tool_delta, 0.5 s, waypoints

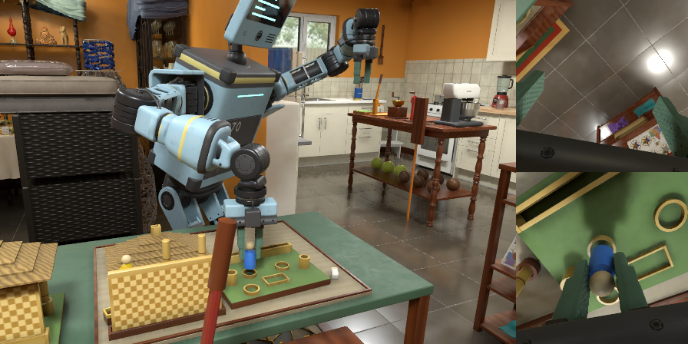R -12 388 795, 0 100 -1, 98 0 18, 24. L 378 20 1456, 0 100 0, 52 0 85, 110. Base. Camera 467, 0 25 97, 100 -2 0

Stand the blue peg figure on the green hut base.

R500500519501500499476 L500500500500500500500 B500500500
